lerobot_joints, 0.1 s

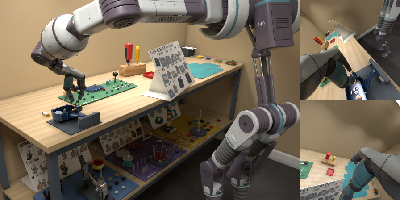R joints 119 21 -62 112 70 -114 81, 597 67 567, 0 0 -100, 100 0 0, 119, tips 21 -14 152, 30 130 154, 6 130 155. L joints 95 109 -104 87 -41 69 72, 303 756 110, 1 -1 -100, -41 91 -1, 9, tips 22 -37 153, 24 -79 154, 8 -55 93. Torso joints 499. Base. Camera -923 989 584, 83 -42 -37, -44 -90 3
{"right_j1.pos": 119.2, "right_j2.pos": 20.7, "right_j3.pos": -62.4, "right_j4.pos": 112.1, "right_j5.pos": 70.0, "right_j6.pos": -114.0, "right_j7.pos": 80.7, "right_grip.pos": 100, "right_thumb_x.pos": 21.3, "right_thumb_y.pos": -13.6, "right_thumb_z.pos": 151.9, "right_index_x.pos": 29.9, "right_index_y.pos": 129.6, "right_index_z.pos": 153.6, "right_middle_x.pos": 5.8, "right_middle_y.pos": 130.3, "right_middle_z.pos": 154.5, "left_j1.pos": 94.8, "left_j2.pos": 109.0, "left_j3.pos": -103.5, "left_j4.pos": 86.7, "left_j5.pos": -41.4, "left_j6.pos": 68.6, "left_j7.pos": 71.6, "left_grip.pos": 7, "left_thumb_x.pos": 21.8, "left_thumb_y.pos": -37.4, "left_thumb_z.pos": 153.2, "left_index_x.pos": 23.6, "left_index_y.pos": -78.8, "left_index_z.pos": 154.5, "left_middle_x.pos": 8.4, "left_middle_y.pos": -54.7, "left_middle_z.pos": 92.9, "t1.pos": 499.3, "forward.pos": 0.0, "left.pos": 0.0, "turn_left.pos": 0.0}

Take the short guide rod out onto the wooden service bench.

{"right_j1.pos": 119.2, "right_j2.pos": 20.7, "right_j3.pos": -62.4, "right_j4.pos": 112.1, "right_j5.pos": 70.0, "right_j6.pos": -114.0, "right_j7.pos": 80.7, "right_grip.pos": 100, "right_thumb_x.pos": 21.2, "right_thumb_y.pos": -13.5, "right_thumb_z.pos": 151.9, "right_index_x.pos": 30.0, "right_index_y.pos": 129.5, "right_index_z.pos": 153.6, "right_middle_x.pos": 5.7, "right_middle_y.pos": 130.2, "right_middle_z.pos": 154.5, "left_j1.pos": 94.7, "left_j2.pos": 109.0, "left_j3.pos": -103.7, "left_j4.pos": 86.8, "left_j5.pos": -41.3, "left_j6.pos": 68.4, "left_j7.pos": 71.5, "left_grip.pos": 7, "left_thumb_x.pos": 21.6, "left_thumb_y.pos": -37.5, "left_thumb_z.pos": 153.2, "left_index_x.pos": 23.6, "left_index_y.pos": -79.8, "left_index_z.pos": 154.5, "left_middle_x.pos": 8.2, "left_middle_y.pos": -53.9, "left_middle_z.pos": 92.5, "t1.pos": 499.3, "forward.pos": -0.1, "left.pos": 0.0, "turn_left.pos": 0.0}
